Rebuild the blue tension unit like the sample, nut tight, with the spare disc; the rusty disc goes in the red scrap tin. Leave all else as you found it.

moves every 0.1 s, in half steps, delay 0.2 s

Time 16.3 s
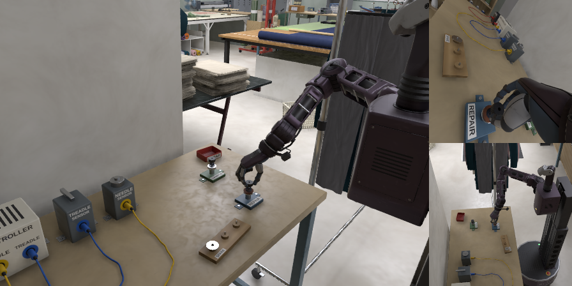C526 R534647485500600501400500493022t513522603i522554604m498559604r491536547l482535543e602564519

R499498496500596500500t500498501i499504501m505499501l500499503e449534482
R497500493500598500500i499500501r500500502e424506472
R497500493502596499500m503500500l500500501e404472461
R499500496500596498500r500500502
R500498498502596499500l501500501e385414423
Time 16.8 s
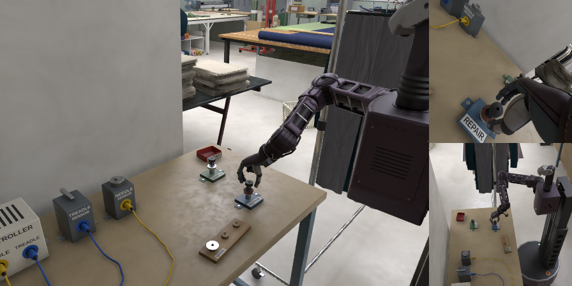C526 R534647485500600499430501572036t512514605i520564605m504563606r491534552l481533547e591574515

R500498500502598499500r500500502l501500501e395414415
R500496500502592499500l501500501e418438421
R500498498502560500500l500500501
R500498498502526500500r500500501l500500501
hold
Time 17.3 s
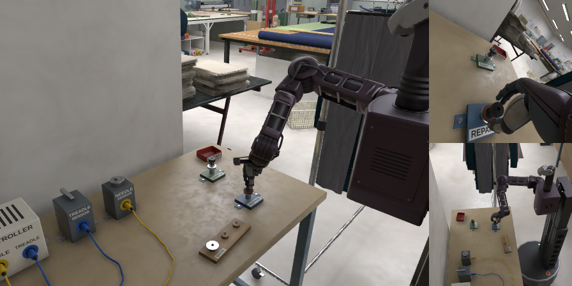C526 R534647485500600500497500600036t512515605i520563605m505564605r491534555l482533549e570560498

hold
hold
hold
hold
R500498498
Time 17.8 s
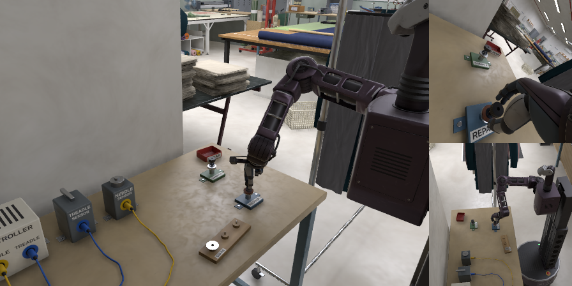C526 R534647485500600500500500600036t512515605i520563605m505564605r491534555l482533550e570560498

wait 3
R500500498t501512500i500488500m500488500e496490493
R500502498e491488488
Rt500512500i500488500m500488500e493484488
Rt501510497i499496498m500497498
R500502498t503525490i498489495m499490494r500500498l501500498
Rt505538479i497482491m499484490
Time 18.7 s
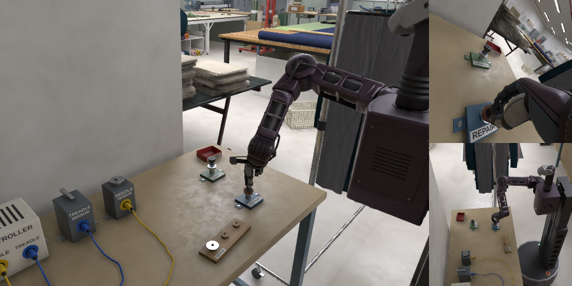C526 R534647485500600500500500600019t512522605i520555606m505554606r491534555l482533550e568558496

Rt505538479i497481492m499483491r500500498
R499498498500494500500t506538478i497480491m499483491r500500498l501500498
R498498500500462500500i498479491r500500498
R500500500500428500500r500500498l500500498
R502498500500410500500r500500498l500500498e542488539
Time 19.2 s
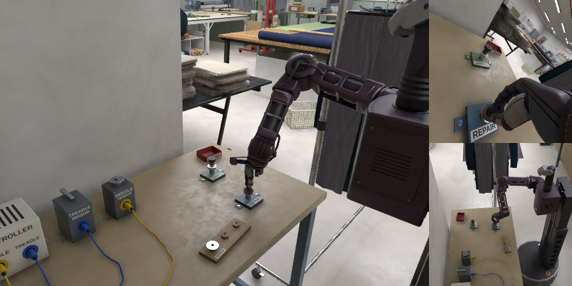C526 R534647485500600500498500600016t512525604i518555605m505553604r491534553l482533548e568557496

R500498500500404500500e557500553
R500498502500404500500t504534481i493484493r500500498l500500498e578520568
R498498500500404500500t503533482m503485493r500501498e594534574
R498498500500404502500t503532483m503486493l500501499e603542570
R500498500500404502500e600538556
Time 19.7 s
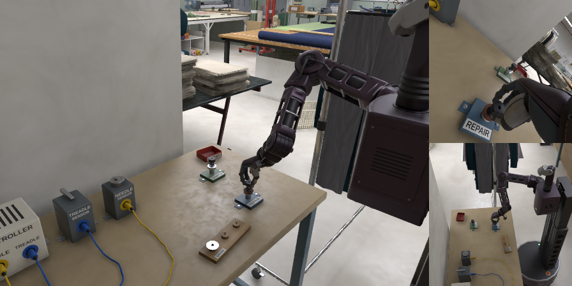C526 R534648484501600499433501574013t514526604i523552604m502552604r492534550l482533545e580557506

R498500500501402502500t502532483r500501498l500501499e585528541
R498498500501408502500e562512525
R498498500500440502500
hold
R497498497500496500500
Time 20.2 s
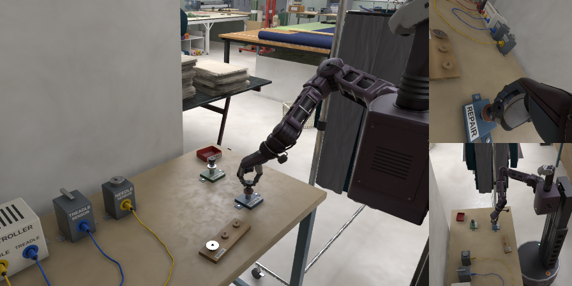C526 R534647485500600500400500502015t514526604i520554605m504553604r492536548l482534543e601564518

hold
Rt501533483l500501500
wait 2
R499500498t500518493i498490497m500492497e509510504
Rt501500500i500499500m500499500l500499500e511516505
Rt500498500i500502500m500502500
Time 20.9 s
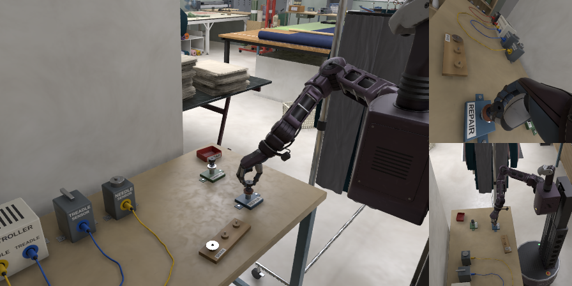C526 R534647485500600500400500491015t514526604i520554605m505553604r492536547l481535543e601563518

R499500498500502500500t500496500i500504500m501504500
R499498496500516500500t499491500i500509500m501510500r500500501l500500501
R497496497500530500500t498490500i499511500m501511500r500497503l501499504e509534504
R489496502500538500500t498493500i499505500m501506500r500499505e505546503
R482498506500538500500t499498500r500499503
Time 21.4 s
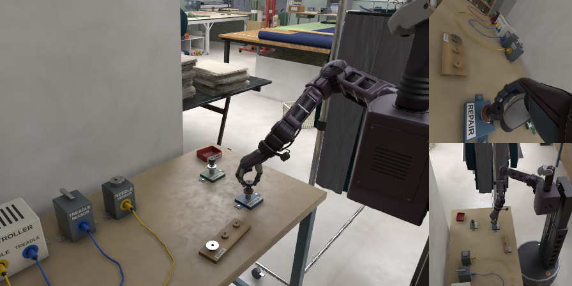C526 R534647485500600500400500494025t515521604i521558605m505558605r492536547l481534543e603566519

R482500514500534500500r500500502l501499503
R485500521502526500500r500500502
R484500523502520500500t499504500
R479498520500518500500t499507500r500500502l500500501
R471498508500518500500t500508500r500500502l500500501
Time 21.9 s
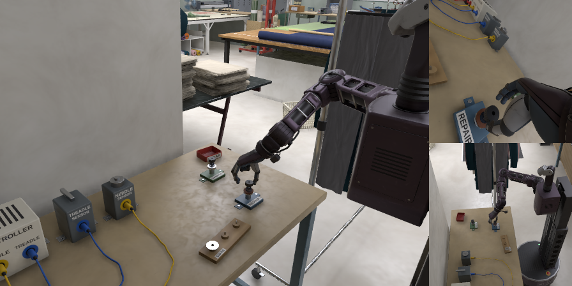C526 R531647488500600500403500524041t513510604i520564605m506564605r492534552l482533548e602573519

R470500495500518500500t502509500m500499501l500500501
R478500480500518500500r500500502l500500501
R488500473500518500500t505505500
R503500468500518500500t505501500
R515500471500518500500t505497501
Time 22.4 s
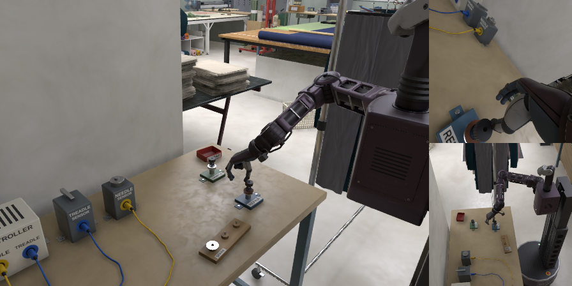C526 R525647490500600500408500539032t509519604i520564605m506563605r492534555l482532550e597575517

R525500481502518500500t504494501e496500499
R532500493502518500500t501492501e502498500
R534500506500520500500t498491501e511496505
R531500518500520500500t496490501
R520500529500518498500t493492501
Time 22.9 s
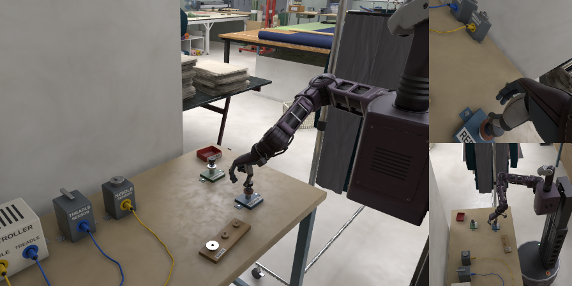C526 R528647485500600500415500553028t518522604i520564605m506563606r492534556l482532550e594576516

R509502533500518498500t491497500
R493500531500518500500t492501500
R480500522500518500500t494504499e483488494
R473498510500518500500t497505499e466486486
R472498497502518500500t500506499e459486482
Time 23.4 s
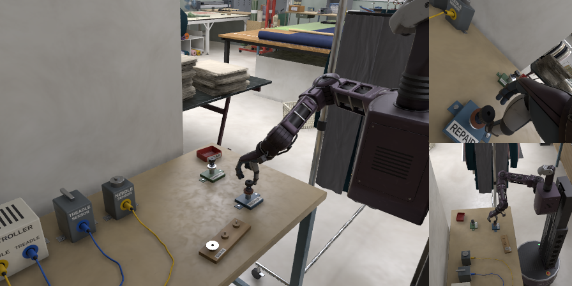C526 R532647491500600500425500566041t512509605i520564605m506563606r492534556l482532550e597576517

R479498485502518500500t504506500e458490480
R485498476500518500500t507504500e461492481
R497498469500520500500t508501501e465494482
R510500465500520498500t508496501e469496482
R525502473500518498500t506493502e480490489
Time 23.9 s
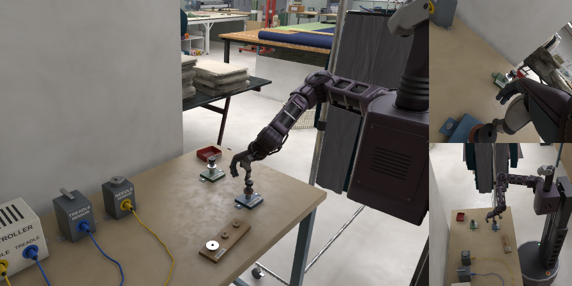C526 R527647492500600500436500577030t507520603i520564605m506563606r492534556l482532550e588573513

R533502483500518500500t503490502
R537500499500518500500t499490501
R535502510500520500500t496491501e497470497
R525500522500520498500t493494500e497460497
R514500528500518498500t492500500e495464495
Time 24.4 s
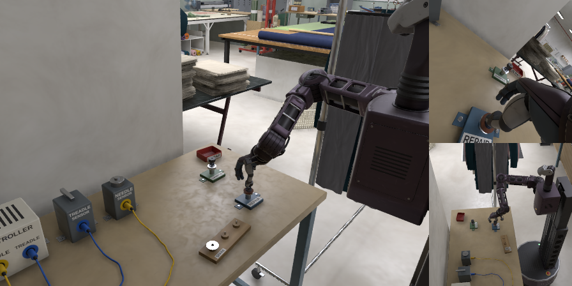C526 R531647487499600500450500587034t520516605i520564605m506563606r492534556l482532550e584571511

R501498529500518498500t493504500e495476495
R490498526500518500500t495507500e490482491
R480498516500520500500t498509500e477488482
R472500504500518500500t502509499e469490476
R474500490502518500500t505508499e465494473
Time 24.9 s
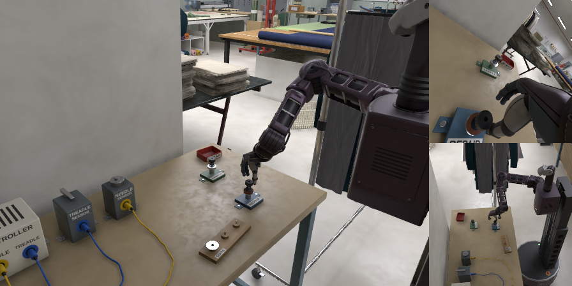C526 R534647493500600500465500594043t509508605i520564605m506563606r492534556l482532550e583564509

R478498478502518500500t508505500e464494471
R491500467500520500500t509500501e464490469
R504500464500520500500t507495501e468484470
R520502470500520498500t505492502e472482471
R530500478500518498500t500490502e479478475
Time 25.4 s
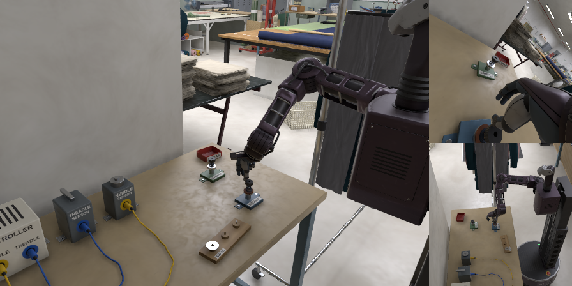C526 R529646491500600500482500598026t514525603i520564605m506563606r492534556l482532550e573560501

R535500492500518500500t497490501e490474483
R534500502500516500500t494492501e501482496
R525500506500512498500t492496500
Rt492501500
Rt493504499
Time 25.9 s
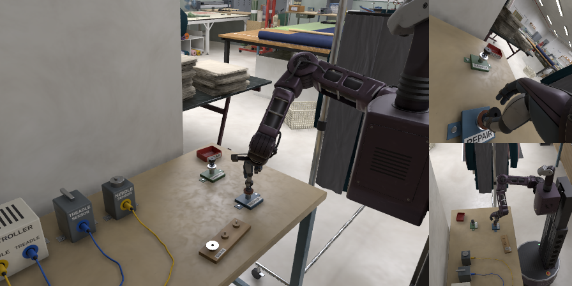C526 R535646488499600500497500600040t519511605i520564605m506563606r492534556l482532550e571556498

Rt495506499
Rt498507499
Rt500506500
Rt501505500
Rt502505500
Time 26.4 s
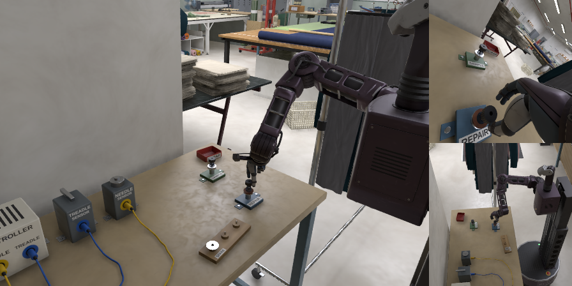C526 R536646489500600500499500600038t509512604i520564605m506563606r492534556l482532550e571556498

Rt503505500
R503500503500508500500t504505500
R509500512500522500500
R511500521500532500500t504505500e505500505
R506500526500536500500t505505500e497492495
R495498521500538500500e487492485
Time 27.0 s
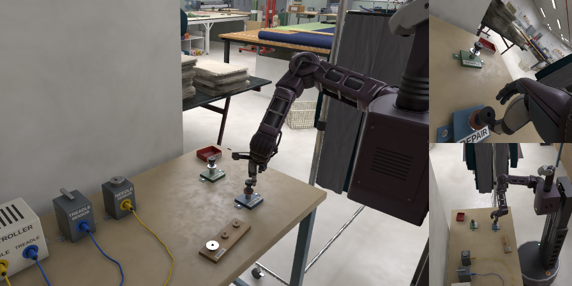C526 R538646491501600500511500599036t510515605i520564605m506563606r492534556l482532550e572556499

R485498511500538500500t506504499
R480498499500540500500t506501500
R478500489500540500500t505498500e475506474
R483500477500538500500t503495501e471502466
R491500469502538500500t501494501e474502469
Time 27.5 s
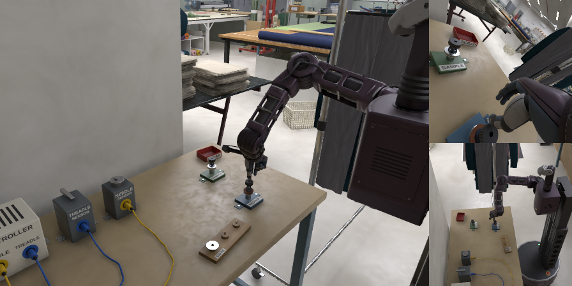C526 R536646494500600500540500592028t515522604i520564605m506563606r492534556l482532550e570556497

R502498466502538500500t498494501e482506479
R514500466500538500500t496494500e486502482
R523500471500536500500t494494500e492500490
R532498477500536500500t493497500e499496498
R536498488500536500500t492500500e506496508
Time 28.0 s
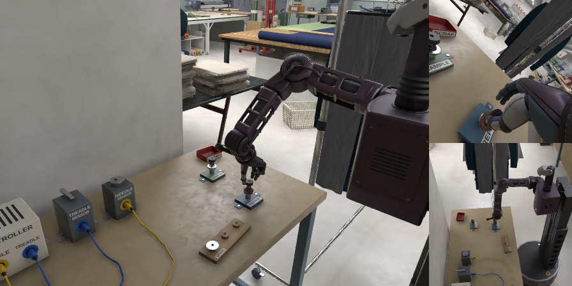C526 R535646487500600500567500574036t518514605i520564605m506563606r492534556l482532550e564557490

R533498502500538500500t494503500
R528500503500530500500t497505500
R526500496t500506500
R512500482t502505500
R489498475t503502500
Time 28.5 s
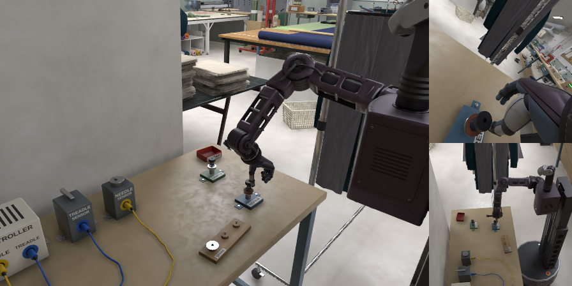C526 R543646486500600500586500552038t509513605i520564605m506563606r492534556l482532550e565557492

R469498476e479506475
R458498488e477502468
R458500502e478504470
R466500514500500500500e485504478
R477498517e491504488
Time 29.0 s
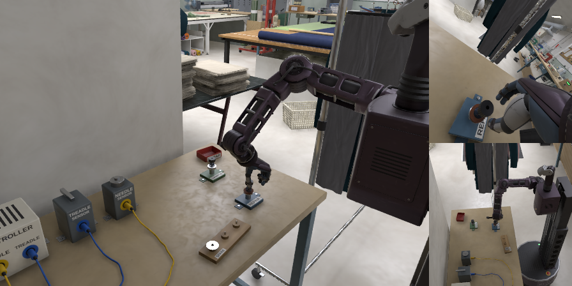C526 R538646482500600500586500551035t512516605i520564605m506563606r492534556l482532550e563557488

R489498510
hold
hold
hold
hold
R500500498t501511500i500489500m500489500
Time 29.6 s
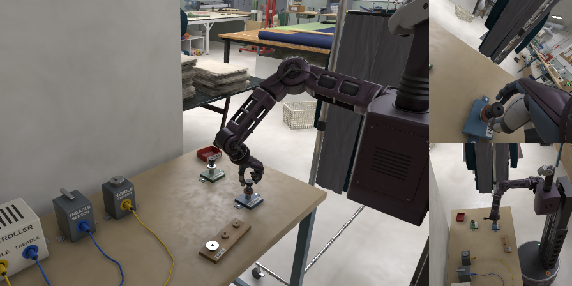C526 R534646485500600500586500551035t512516605i520564605m506563606r492534556l482532550e560558485

hold
Rt500503499i500496500m500498499
Rt500505498i499499499m499497498r500500499
R500498498t501512496i499497499m499494497r500500497l500500498
R500498498500494500500t502518495i499493498m499491497l501500498
R502498499500454500500e507498512
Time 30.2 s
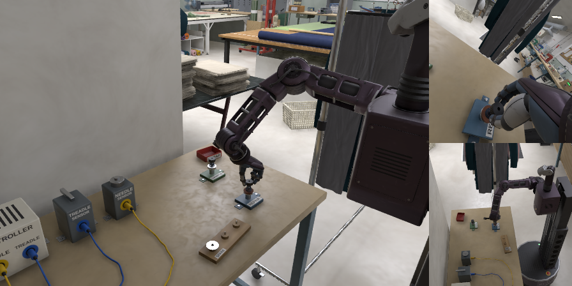C526 R534646485500600500586500551021t513523604i520556605m505557605r492534555l482532550e560558485

R502498499500412500500i499493498m500492497r500500498l501501498e516488520
R502498499500386500500t501516495m500492497r500500498
R502498499500380500500t499516495r500500498l500500498e521468517
R500498498500378500500r500500498l500500498
R502498499500380500500e540488547
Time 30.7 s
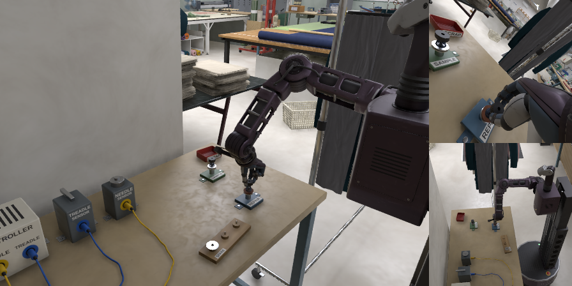C526 R534646485500600500551500586018t514524604i520554604m505555605r492534552l483533547e563555488

R502498499500378500500r500500498l500500498e565514579
R502498500500380502500e582522589
R502498500500380502500e598530591
R500498498500380500500t498516495r500501498l500501499e614538591
R500500498500378500500e624550583
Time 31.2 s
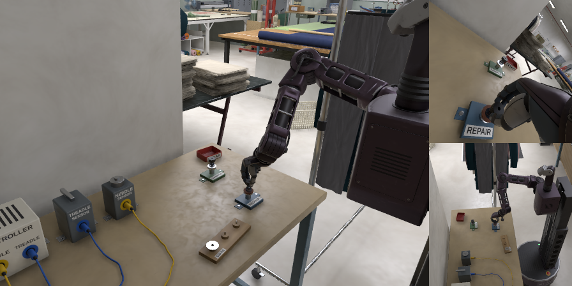C526 R534646485501600500451501587018t514524604i520554605m504555605r492534549l482533544e575554501

R502500500500378502500e617540563
R502500500500378502500e582516536
R500500500500386502500r499501499l500501499e535480510
R498496500500426502500e503472497
R498492501500468502500
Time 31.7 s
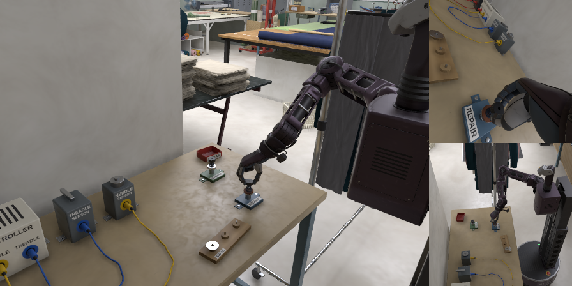C526 R534646485501600500400501502018t513525604i520555605m504556605r492534547l482534543e600562518

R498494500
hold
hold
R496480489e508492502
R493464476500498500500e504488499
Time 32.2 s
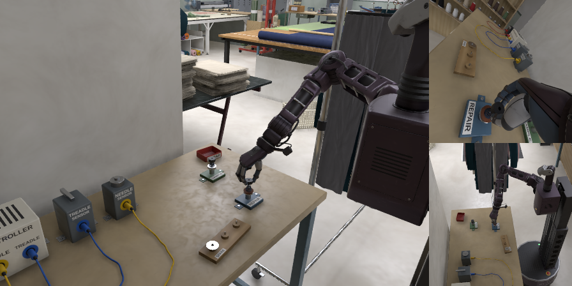C526 R534646485500600500405500470018t512525604i520554605m504556605r491535547l482535542e600558517

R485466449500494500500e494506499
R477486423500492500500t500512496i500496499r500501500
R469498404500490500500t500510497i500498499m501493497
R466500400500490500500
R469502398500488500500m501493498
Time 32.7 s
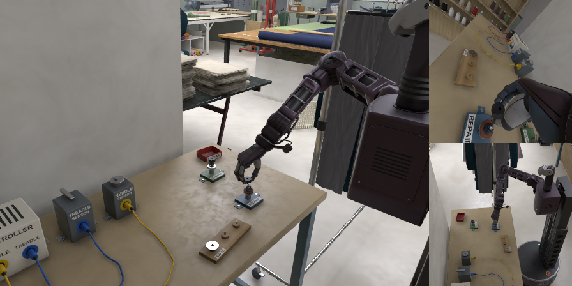C526 R531640476500600500406500467017t511525604i520554604m504556605r491535547l482535542e598559516

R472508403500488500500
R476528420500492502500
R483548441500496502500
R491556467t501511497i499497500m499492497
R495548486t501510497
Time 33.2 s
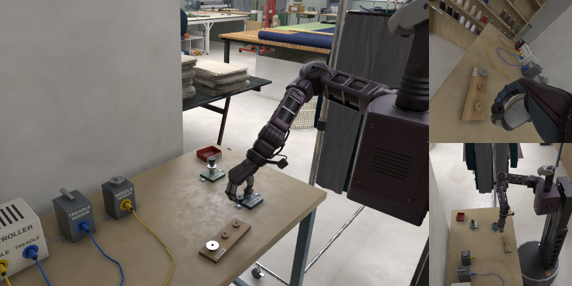C526 R524643453500600501409500458018t511525604i520554604m506557605r491536547l482535542e582567509

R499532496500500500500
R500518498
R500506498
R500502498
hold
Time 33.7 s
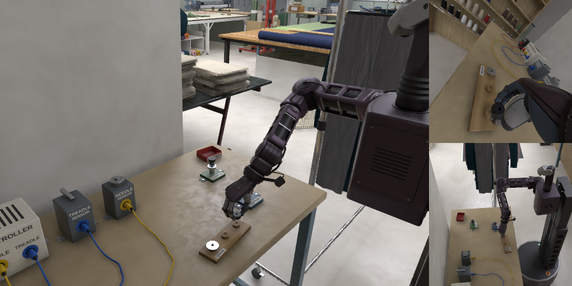C526 R523653449500600500409500458018t512525604i520554605m505556605r491536547l482535542e579577507

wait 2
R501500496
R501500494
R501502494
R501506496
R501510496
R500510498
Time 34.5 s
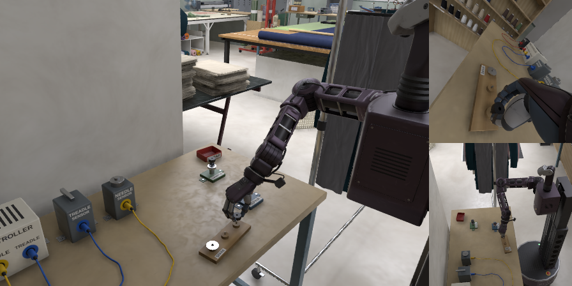C526 R523653448500600500409500458018t512525604i520554605m505556605r491536547l482535542e579578507

R500510498
R500508498
R501510496t502510498
R500510498
R500508498
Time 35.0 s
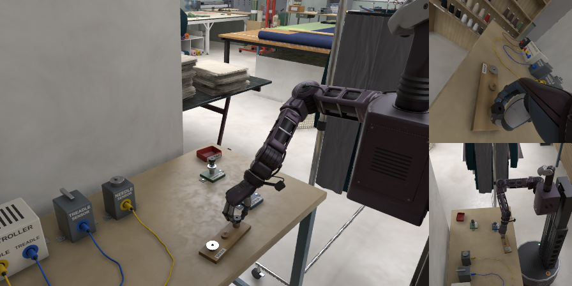C526 R523656448500600500409500458018t512525604i520554605m505556605r491536547l482535542e579580506

hold
hold
hold
R500498498t500505499i500498500m500496499
Rt499500500i500499500m500499500
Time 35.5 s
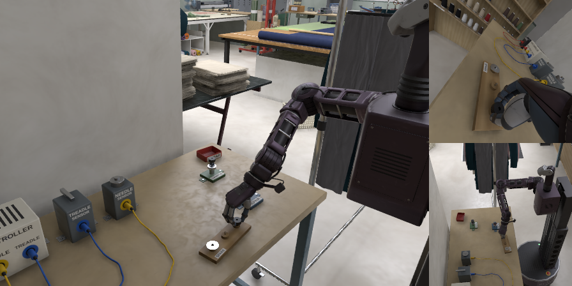C526 R523657448500600500409500458018t513525604i520555605m505556605r491536547l482535542e579581506

Rt500498500i500502500m500502500
R500496498t500496500i500504500m500504500
R500484498
R500468498t500497500
R501448502t500498500m500500499r500500501l500499501
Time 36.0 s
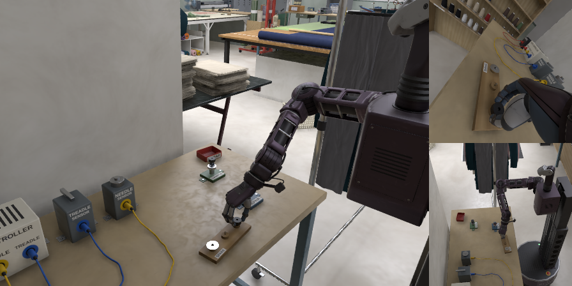C526 R523657448500600500409500458024t513522605i520557605m505559605r491536547l482535542e579581506

R504436509m500499500r500498505l500498504e508436510
R508436527506506501500i500501500r500499504l500499503e519436515
R515448543512512503500r500498506l501499505e527450517
R520468556518520504500
R523482567521524505500r500499504l501499503
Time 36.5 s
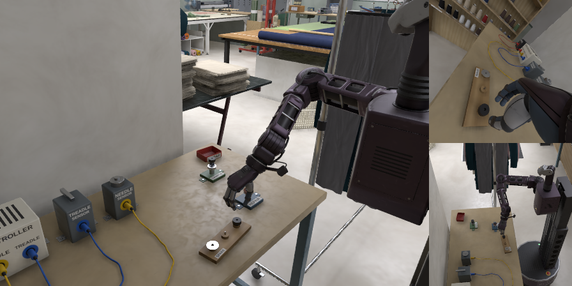C526 R524644452499600503408500460027t513519605i520559605m505559605r491535551l481533546e581570508

R525494578523528506500
R527498585525528506500l500500501
R527502585525528506500l500500501
R526504580523526506500
R520520562518520504500
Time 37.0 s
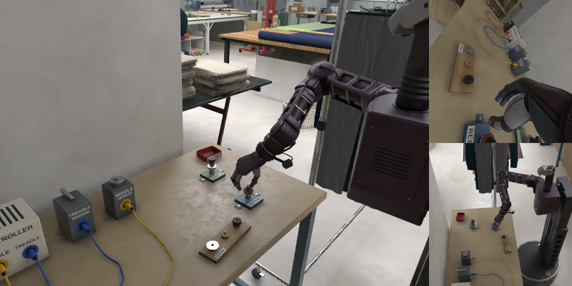C526 R530640472497598521402501481027t513519605i520560605m505559605r492533555l482533549e591566514

R515536543512512501500
R508546520508506500500
R503544507
R499532498e504536501
R499518496e508530502
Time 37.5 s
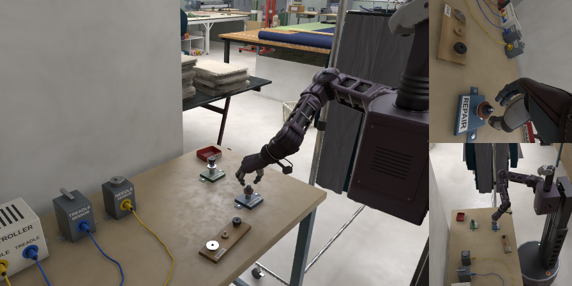C526 R534647485498594533400500494027t513519605i520560605m505559605r491534555l482532550e597572517

hold
hold
hold
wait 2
R499502498t500505500i500489500m500495500
R499504498
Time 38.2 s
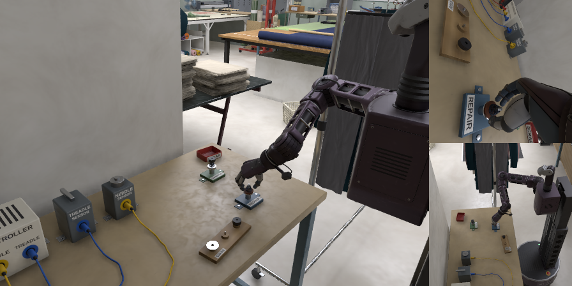C526 R534651484498594533400500494027t513519605i520560605m505559605r491534555l482532550e598577517

Rt500505500i500494500m500495500
Rt500505500m500494500
Rt500504500m500495500
Rt500505500m500496500
Rt500503499i499496499m500499499
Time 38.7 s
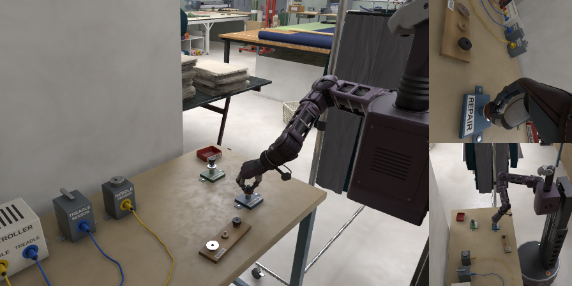C526 R534651484498594533400500494015t513525605i520553606m505552606r491534555l482532550e597578517

Rt500503499i499495499r500500498l500501498
hold
R500498498r500500497l501500498
R500488498l501500498
R501474496
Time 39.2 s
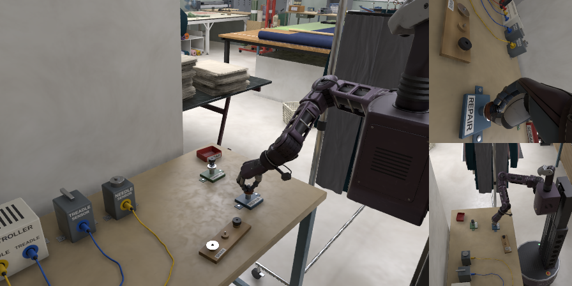C526 R534651484498594533400500493013t513526605i520552606m505551605r492534554l482533548e597578517

R498454491t501505499i500496499m500498500r500501499l500501499
R494442482500498500500
R480454452500488500500
R467474422500478500500
R458492400500470500500
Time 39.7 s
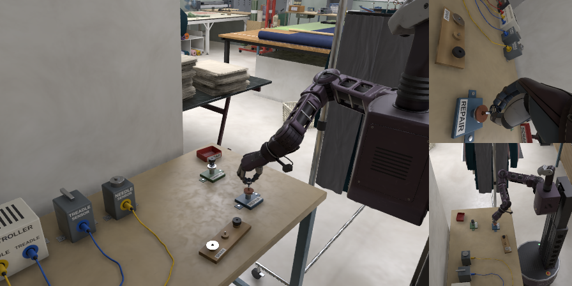C526 R533642482497594533400500493012t512526605i521551606m505551605r492534552l482534546e597572517

R457498393500468500500
R458500391500468500500
R458500391500468500500
R457502393500468500500
R458506398498468500500
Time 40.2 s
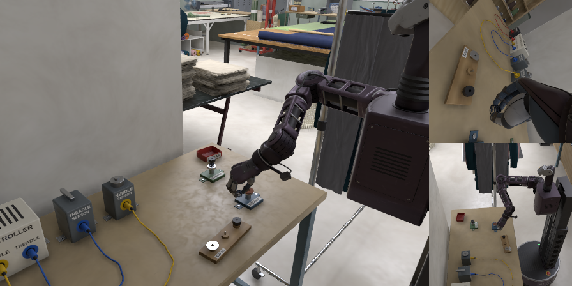C526 R523640458489594532405500468012t512526605i521551606m505551605r492534552l482534546e581571508

R466524416500474500500
R476544437500482502500
R486554462
R493552484
R499536496
